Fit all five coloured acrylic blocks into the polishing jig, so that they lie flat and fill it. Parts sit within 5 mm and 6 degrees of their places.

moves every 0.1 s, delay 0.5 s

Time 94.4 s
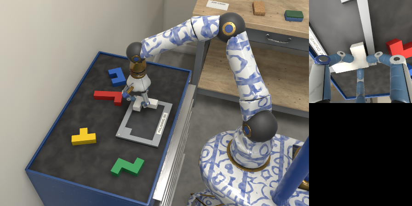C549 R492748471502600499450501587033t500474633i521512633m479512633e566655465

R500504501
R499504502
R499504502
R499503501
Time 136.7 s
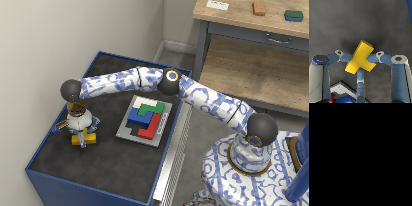C549 R440754431500600499484501599038t500470633i522513633m478513633e520698446

R501499500t500514493i481489486m519489486
R500493500
R500484500500499500500t500514492
R502472500500493500500
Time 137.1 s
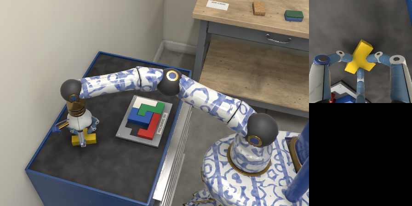C549 R441754431500600499484501599035t500472633i521512634m480512634e520698446

R505464501500485500500
R514471503500474500500
R522482505500466500500
R527493507500462499500
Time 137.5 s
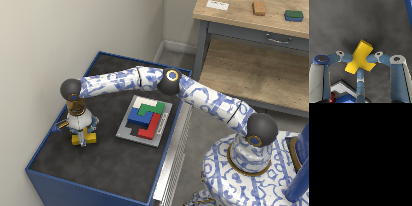C549 R440752431500600498484501599034t500472633i521512633m480512633e520697446

R526498506500460499500e521486524
R525501505499460499500e520487522
R525501505499460499500
R524500506499460499500
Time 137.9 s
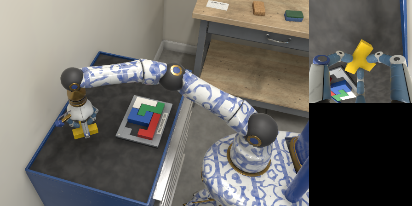C549 R444741431499600499458501591034t500472633i521512633m480512633e522691446

R523500505500460499500
R523500505500460499500
R522500505499460499500e517495514
R522501505499460499500e518495514
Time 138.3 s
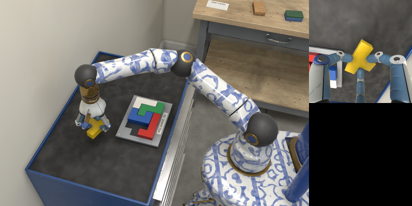C549 R455740434499600499416500554034t500472633i521512633m480512633e531686457

R523500504500460499500e517500515
R524500504500461499500
R524500506500461499500e520497514
R526500506499460499500e521493512
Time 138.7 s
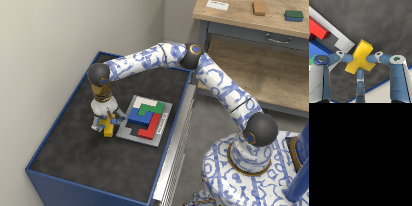C549 R465740436499600500400499499034t500472633i521512633m480512633e538685465

R528500506499460499500
R528501506499463499500
R526503506500468500500e523501514
R520506504500478500500e517497508
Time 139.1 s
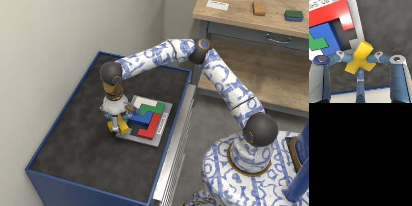C549 R474740438499600500417499445034t500472633i521512633m480512633e545684472

R512508502500489499500e510496503
R505506501500496499500e504498501
R501502500e501499500
Re500499500
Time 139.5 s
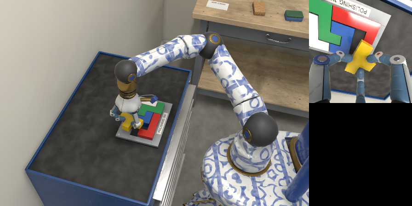C549 R486741440499600500459499409034t500472633i521512633m480512633e555683478

hold
hold
R499502501
R499503501501501500500
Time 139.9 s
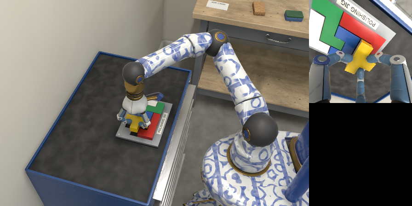C549 R490743441499600500473500404034t500472633i521512633m480512633e560682480

R499504501
R500504500
R500504500
R500504500
R501505500
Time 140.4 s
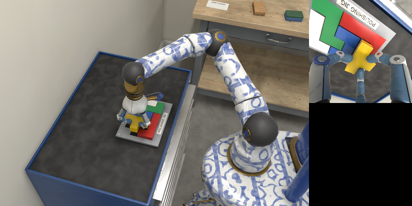C549 R490744441499600500473500404034t500472633i521512633m480512633e560682480

R501506500
R501505501
R501505501
R501505500
